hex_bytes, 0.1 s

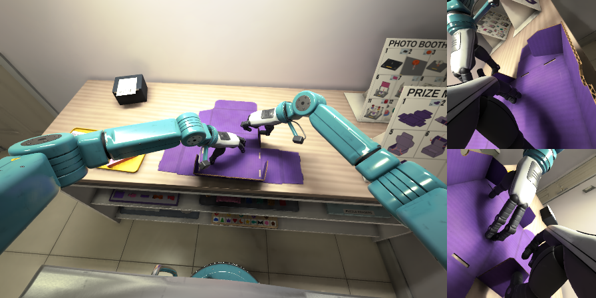R 116 516 449, -5 96 26, -97 -11 21, 15, tips 17 26 107, 17 68 108, 6 43 75. L 16 549 368, 0 100 9, -90 4 -43, 96, tips 16 15 121, 21 -106 124, 4 -106 125. Base. Head 5 54. Camera 563, 0 81 58, 100 0 0

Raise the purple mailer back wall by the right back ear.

7DC7A18328837B478AE868018497F38007CC7E58008007E68008008008008008000D5800800800800800800800800800800800800800800
